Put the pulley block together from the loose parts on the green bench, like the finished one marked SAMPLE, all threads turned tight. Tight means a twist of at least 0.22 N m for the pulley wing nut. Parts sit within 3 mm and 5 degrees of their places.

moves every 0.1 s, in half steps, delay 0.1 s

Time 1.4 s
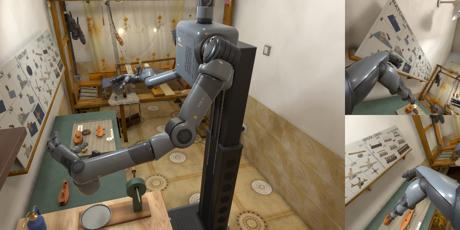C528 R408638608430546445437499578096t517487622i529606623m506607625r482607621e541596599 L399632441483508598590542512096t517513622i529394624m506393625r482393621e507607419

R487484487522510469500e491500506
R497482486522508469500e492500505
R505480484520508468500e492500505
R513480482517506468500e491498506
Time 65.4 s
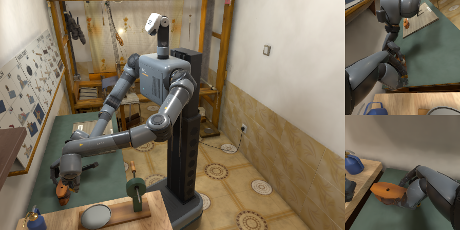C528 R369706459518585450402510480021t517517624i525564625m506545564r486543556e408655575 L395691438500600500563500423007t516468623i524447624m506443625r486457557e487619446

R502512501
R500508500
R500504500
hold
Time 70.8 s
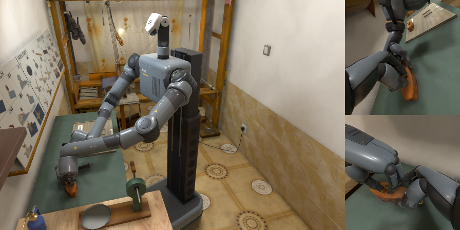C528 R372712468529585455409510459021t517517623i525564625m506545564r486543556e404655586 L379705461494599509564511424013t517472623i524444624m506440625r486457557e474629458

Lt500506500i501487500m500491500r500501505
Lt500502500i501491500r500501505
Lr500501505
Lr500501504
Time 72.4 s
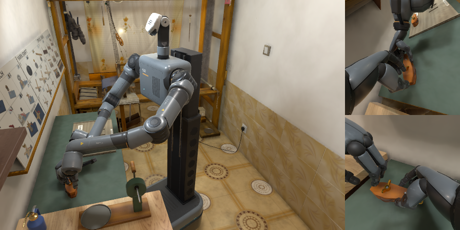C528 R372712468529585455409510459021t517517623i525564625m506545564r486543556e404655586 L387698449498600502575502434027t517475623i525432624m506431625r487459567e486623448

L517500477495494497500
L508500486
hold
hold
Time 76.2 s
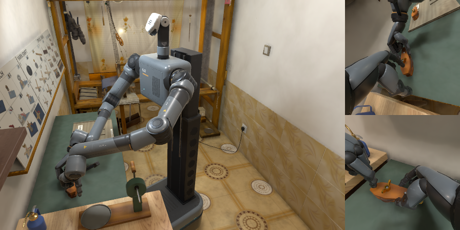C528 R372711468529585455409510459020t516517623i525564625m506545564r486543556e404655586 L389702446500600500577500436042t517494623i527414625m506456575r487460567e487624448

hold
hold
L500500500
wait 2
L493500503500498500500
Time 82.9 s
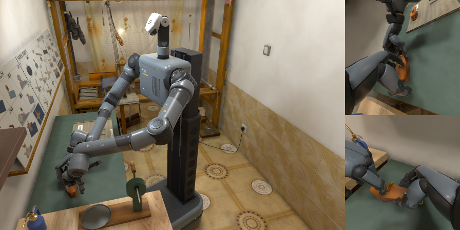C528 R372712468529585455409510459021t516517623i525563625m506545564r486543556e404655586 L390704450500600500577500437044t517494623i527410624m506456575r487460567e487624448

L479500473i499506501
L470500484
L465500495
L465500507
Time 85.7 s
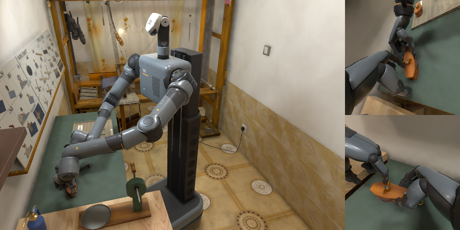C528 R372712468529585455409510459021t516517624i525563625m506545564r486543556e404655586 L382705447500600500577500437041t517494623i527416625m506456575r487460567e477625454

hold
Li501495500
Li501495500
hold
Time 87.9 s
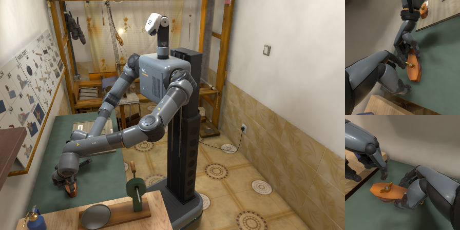C528 R371711469531582452409510460027t516513624i525568625m506545564r486543557e404656588 L380700449500600503587501450028t517485624i526425625m506456574r487460566e482622449

R490492531478508486500t501497500i501511500m500500506r500499505 L499496513511440502500t500503500i501494500m500500501r500500501e541482476
R487500536475510484500t500501500m500500506r500499505 L500498514511438502500
R488506535475508484500t500505500m500500505r500499505 L498498515511440502500
R490512527481506488500m500500504r500499504 L498500515512440503500
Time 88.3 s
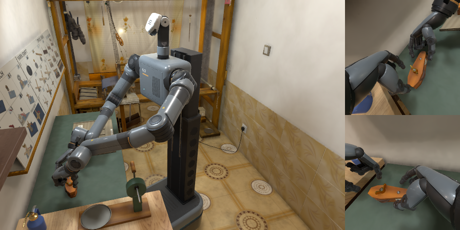C528 R369710476536567436408514463033t517512624i526579625m506544573r487541564e407659598 L380699452496599510600504499033t517488624i527419625m506456575r487460567e490620445

R495512516487504494500m500500503r500499503 L499502513512440503500
R497508508 L500500512511440502500
L498500511511438502500
L498500511511438502500
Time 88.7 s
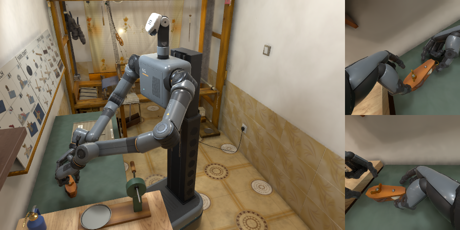C528 R368711477536564433408514464031t517514624i526579625m506544575r487540566e408660600 L380699455490598516592503538034t517488624i527419625m506456575r487460567e495631449

R500500500 L498502511509438501500
L499502513509438501500
L498502515509440501500e483534532
L498504515509448501500
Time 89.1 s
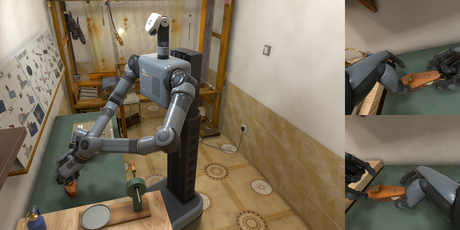C528 R368711477536564433408514464031t517514624i526579625m506544575r487540566e408660600 L379699458481597517562499579034t517488624i527419625m506456575r487460567e494641455

L499504513507456500500
L500504507503474499500
hold
hold
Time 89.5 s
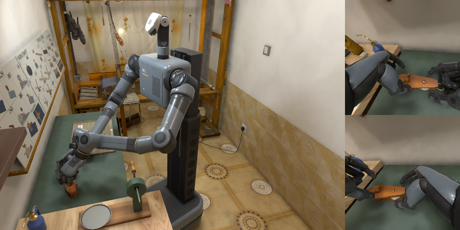C528 R368711477536564433408514464031t517514624i526579625m506544575r487540566e408660600 L379700459478596516549497587034t517488624i527419625m506456575r487460567e491644459

L500500500
hold
hold
Le496488491
Le492470479
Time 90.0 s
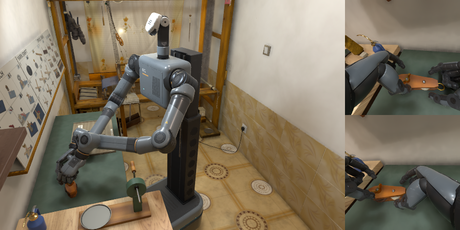C528 R368711477536564433408514464031t517514624i526579625m506544575r487540566e408660600 L379700460479596516549497587034t517488624i527419625m506456575r487460567e491643458

L500498500e489460472
Le486456473
Le488462478
hold
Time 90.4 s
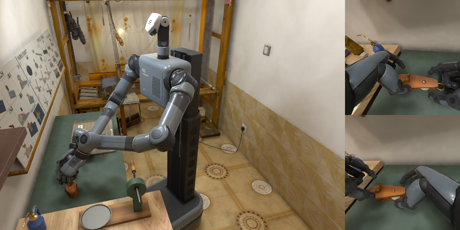C528 R368711477536564433408514464031t517514624i526579625m506544575r487540566e408660600 L379700459479596515549497587034t517488624i527419625m506456575r487460567e488634453

L500500500
hold
hold
R502502501i500499500 L502504501t500498500i500501500
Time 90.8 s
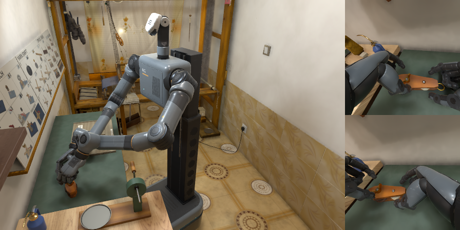C528 R368711477536564433408514464031t517514624i526579625m506544575r487540566e408660600 L379700459479596516549497587034t517488624i527419625m506456575r487460567e488634453

R503504499t500504500i499495500 L504508500t500494500i500505500
L504512500
Rt500504500i499495500 L504512500i500505500
R500500500t500504500i499495500 L503512502t500497500i500504500
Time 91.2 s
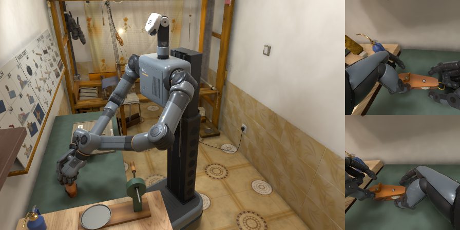C528 R369712477536564433408514464026t517517624i526575625m506544575r487540566e409660600 L379702459479596516549497587027t517483624i526423625m506456575r487460567e489635453

Rt500504500i499495500 L503510502t500497500i500504500
Rt500504500i499495500 L502510501t500497500i500504500
Rt500504500i499495500 L500510500t500496500i500504500
Rt500504500i499495500 L500510500t500496500i500504500
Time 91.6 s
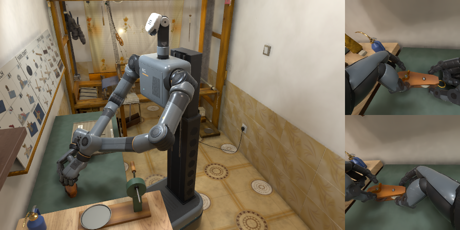C528 R368712477536564433408514464019t517521624i525569625m506544575r487540566e409660600 L380704460479596516549497587021t517480624i526428625m506456575r487460567e489636454

Rt500505500i500499500 L500510500t500496500i500504500
Rt500505500i500501500 L500510500t500496500i500504500
Rt500505500 L502510501t500496500i500504500
Rt501508498i499489497m500500499 Lt500496500i500504500e497496498
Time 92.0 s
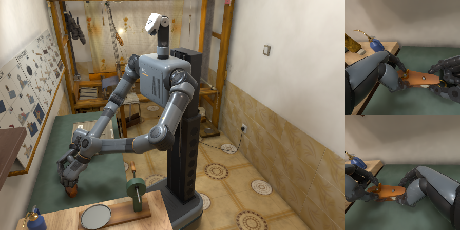C528 R369712477536564433408514464013t517526624i525567625m506544575r487540566e409660600 L380706460479596516549497587014t517475624i525433625m506456575r487460567e489637455

Rt501515495i498481494m500500497r500500497e489494503 Lt500496500i500504500
Rt501512496i498484495 L500504500t500496500i500505500
Rt502514496i499485495m500500497r500500497 L500504500501504498500t500495500i500505500
Rt503517495i499483494m500500497r500500497 L500504500498516496500t500500499i500505500
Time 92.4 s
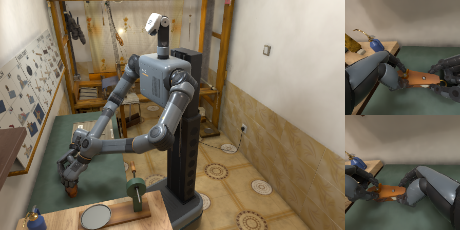C528 R368712477536564433408514464011t516527623i525564625m506544572r487540563e407659600 L380706460479596516550497587009t517472624i525437625m506456575r487460567e489636454

Rt503520494i498481493m500500497r500500497 L500504500496528495500t500494498i499505498
Rt503522493i498478492m500500497r500500497 L498504499496534495500t500492498i499506498m500500498r500500498
R500500500500498500500t504524492i498476490m500500497r500500497 L497504501496536495500t500490498i499507497m500500497
Rt504525492i498476490m500500497 L498504499493538496500t500492498r500500497
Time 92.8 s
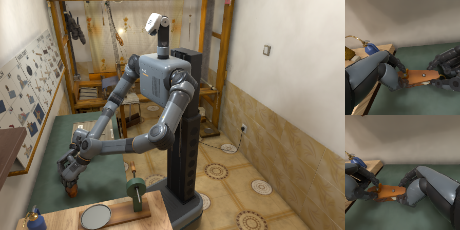C528 R369712477536564433408514464010t516527623i525564625m506544568r487540560e407659600 L379706459485597516566498575008t517471624i525438625m506456574r487460566e489633452

Rm500500497r500501498 L498504499493538496500t500493498m500500498
Rm500500497 L498504499495538497500t499493499i499508498m500500498r500499498e496474488
L497504501494538499500t499492498i499509497
Rm500501498r500501499 L499504502494536499500t498491498i499510497m500500498r500499499
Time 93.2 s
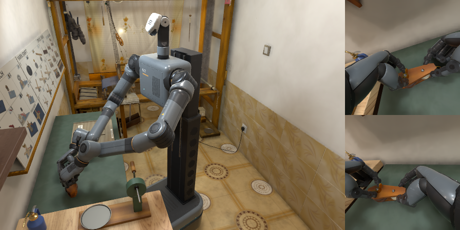C528 R369712478536564433408514464010t516527623i525564625m506544564r487541558e407659600 L379706459492599514586499552006t519469623i525438625m506456570r487459563e488628449

L499504502494536499500t498489497i499511496r500500499
L499504502494538499500
L499504502494538499500t498488496i499513495m500500499r500500498
L499504502494538499500t498487496i499514495
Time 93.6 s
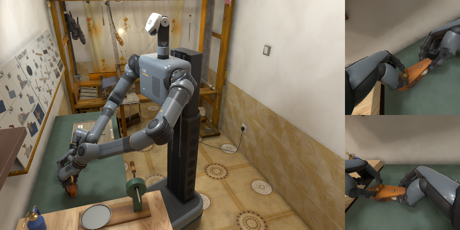C528 R369712478536564433408514464011t516527623i525563624m506545563r487542557e407659600 L379706459496599512595500530005t519469623i525438624m506456569r487459562e486622448

L501504503493538500500t498486496i499515495m500500498
L500504504494540501500t498485495i499516494r500500499e476458497
L500504504494540501500
L500504504494540501500t497483494i498518493m500500499r500499499
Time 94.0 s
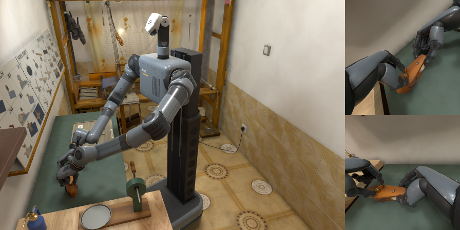C528 R369712478536564433408514464011t516527623i525563624m506545563r487542557e407659601 L378706459498600508600502504005t520468623i525438624m506456567r487459560e481614447

L500504504494538501500
L501502503494536501500t496481493i498520492m500500499r500499499e451442519
L502502501493534500500
L501504506492534502500t495480492i498522491m500499498r500500499
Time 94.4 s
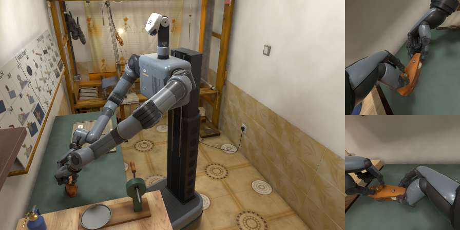C528 R369712478537564433408514464011t516526624i525562624m506545563r487542557e407659600 L378706459498600504598503478005t521468623i525438625m506456566r487458559e473604450

R497500498500500500500 L505504508493538503500t494479492r500500499
Rt504527491i498479492r500501499 L507504507496532502500t494478492i498523490
Lt494477491i498524489m500500499r500500499
hold
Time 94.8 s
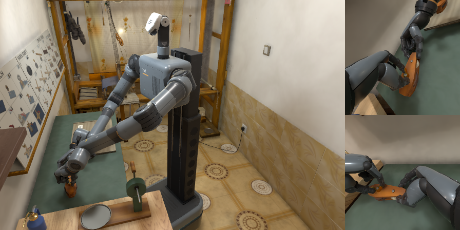C528 R369712478537564433408514464012t516524624i525561624m506545563r486543556e407659601 L378706459495600501591505459005t522468623i525438624m506455564r487458558e476611449

hold
L504504505502490497500t497484495i499517494
L504504505506476494500t499495499i500505499e481458504
L504502505505474496500t501501500i500499500
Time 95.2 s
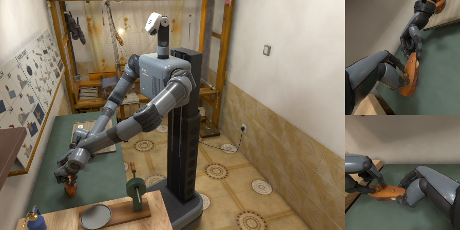C528 R369712478536564433408514464012t516524624i525561624m506545563r486543556e407659600 L378706459496600502594504465005t521468623i525438624m506455564r487458557e474607449

Rt505530490i498481492 L505500503505478496500t501502500i500498500e485464505
L504498505505480496500t501502500i500498500e515506491
L503492502504476498500t500502500i500497500
Rt505527491i498478491 L502482501504472500500t499506500i501493500m500500502r500501502
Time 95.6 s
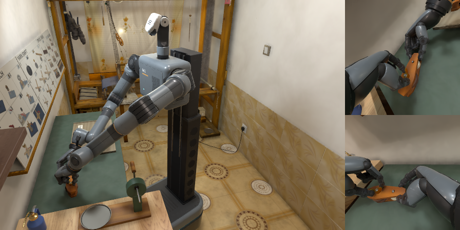C528 R368712477537564433408514464011t515527623i525563625m506545563r486543556e407659600 L378706460499600505599502483008t522471623i525436625m506455564r487458557e475605448

L501478498504476500500t497510500i501488500m500500506r500501505
L499478497503486499500t497509500i501492500m500502507r500502506
L497480501t497506500m500501507r500501506
L499482502m500500505r500501504
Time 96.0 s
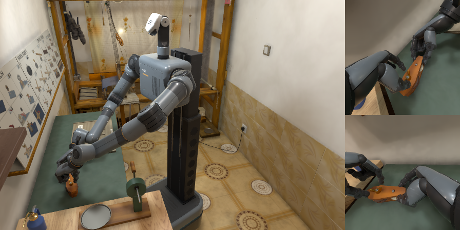C528 R368712477537564433408514464010t515527623i525564625m506545563r486543556e407659600 L379701459499600507600501498022t519480623i526426625m506457570r487460563e481608446

Rt506526491i498476490 Lt498501500r500500503
Lm500500502
Lm500500501
hold
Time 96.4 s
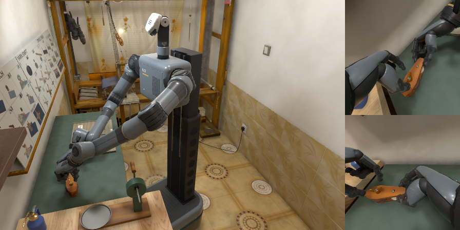C528 R368712477537564433408514464010t515527623i525563625m506545563r486543556e407659600 L379699459499600507600501497024t517482623i526426625m506456574r487460566e481607446

hold
Rt503513497i499488496 L506490499t500506500i501494500
Rt499500500i500499500 L514480497t500510500i501490500
Rt500499500i500501500 L525468494
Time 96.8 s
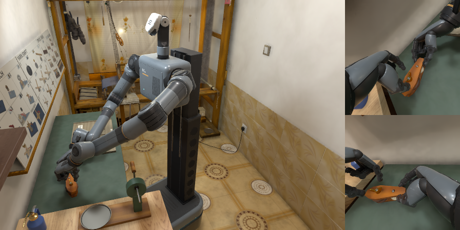C528 R368712477537564433408514464011t516527623i525564625m506545563r486543556e407659600 L379698459499600507600502497028t517484623i526423625m506456575r487460566e483605444

Rt500499500i500501500 L535458493
Rt500498500i500502500 L540448492
R502498501t500498500i500502500 L545446493500500500500
R502490501t501492500i501509500m500499504r500499504 L545450493
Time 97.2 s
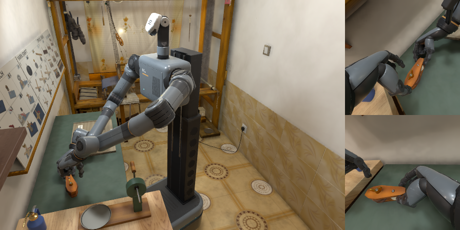C528 R368712477537564433408514463015t515524623i525567625m506545563r486543556e407659600 L387688458498600506600502498039t517491623i527416625m506456575r487460566e493598440

R499480502t501488500i501513500m500498507r500497506 L539456494
R499466509502500501500t501486500i501515500m500499508r500498507 L528468496e524466496
R496456521505500503500m500500507r500499506 L517482499
R494452536508498505500m500500505r500500504 L507492500
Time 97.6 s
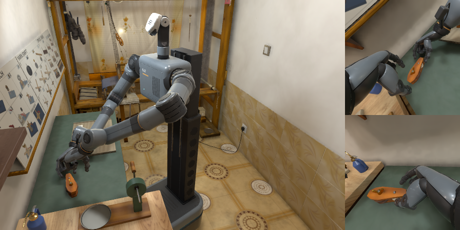C528 R368705480536566434408514464036t516510624i527582625m506544572r487540564e405658604 L395680456498600507600502498039t517492623i527416625m506456575r487460566e499592439

R492450547510498506500m500500503r500500503
R493450552512498507500
R493454552512498507500
R494460548510498506500
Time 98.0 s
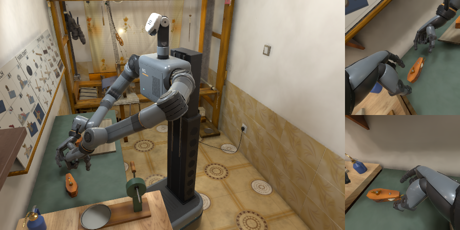C528 R367696489533572439407512464039t516508623i527584625m506543574r487540566e401652615 L395679456498600507600502497039t517492623i527416625m506456575r487460566e499591439

R495466542508498505500
R495478530
R496486518
R499494509502500501500
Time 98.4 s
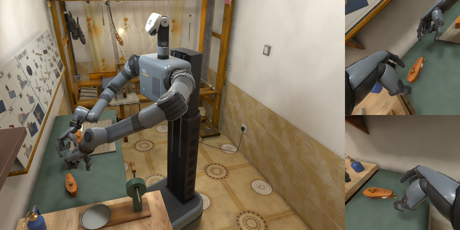C528 R365690498531576443407511464039t516508623i527584625m506544574r487540566e399648622 L395679456499600507600502497039t517492623i527416625m506456575r487460566e499591439

hold
R500500500
hold
hold
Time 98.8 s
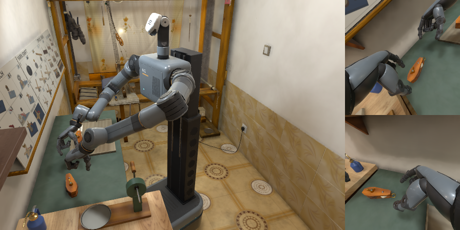C528 R365689498530577444407510464039t516508623i527584625m506544574r487540566e399648622 L395679456499600507600502497039t517492623i527416625m506456575r487460566e499591439

hold
hold
hold
hold
